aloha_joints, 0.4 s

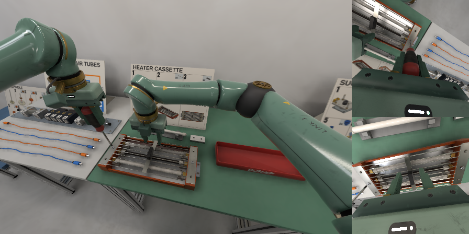R joints 97 5 -88 89 -129 112 65, 454 42 100, 0 0 -100, -30 -95 0, 45. L joints 102 45 -73 106 148 -137 -71, 475 212 206, 0 0 -100, 9 100 0, 29. Torso joints 281. Base. Head -8 43. Camera 172 -11 472, 73 -10 -68, -13 -99 0
[1.780, 0.779, -1.282, 1.846, 2.588, -2.388, -1.237, 0.26, 1.701, 0.095, -1.528, 1.559, -2.249, 1.963, 1.127, 0.41, 0.281, 0.000, 0.000, 0.000, -0.132, 0.746]

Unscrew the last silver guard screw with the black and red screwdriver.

[1.760, 0.774, -1.255, 1.847, 2.599, -2.418, -1.726, 0.00, 1.698, 0.095, -1.529, 1.558, -2.250, 1.960, 1.127, 0.41, 0.283, 0.000, 0.000, 0.000, -0.129, 0.746]
